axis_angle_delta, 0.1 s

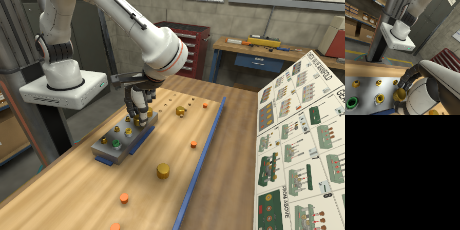R 516 -241 82, 0 -1 -100, -65 76 0, 39, tips 21 36 177, 34 96 178, 9 96 178, -15 61 79, -31 59 72. Base. Camera 694 -723 454, -10 81 -58, 99 16 6

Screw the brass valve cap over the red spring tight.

position: 0.1 0.2 -0.1; rotation: 0.00 0.01 1.00 25.9; gripper: 3.9; thumb: 0.0 -0.1 0.0; index: 0.0 -0.1 0.0; middle: 0.0 0.0 0.0; ring: 0.1 -0.3 0.7; little: 0.0 -0.2 0.5
base: 0.0 0.0 0.0
